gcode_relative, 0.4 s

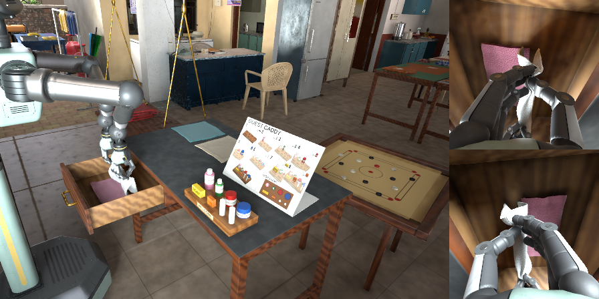R 387 -188 779, 0 -1 -100, -100 -1 0, 1, tips 0 -16 143, 23 -10 142, 0 3 147, -23 5 143. L 390 -17 780, 1 0 -100, 100 0 1, 3, tips 0 16 143, 23 7 143, 0 -5 147, -23 4 145. Base. Camera -11 -1450 1565, 56 70 -45, 79 -61 4

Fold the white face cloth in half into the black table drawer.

T1 G91 G1 X-31.3 Y0.1 Z-22.8 A0.0 B0.0 C0.0 S0.0
T2 G91 G1 X-31.9 Y-0.1 Z-22.5 A0.0 B0.0 C0.0 S0.0
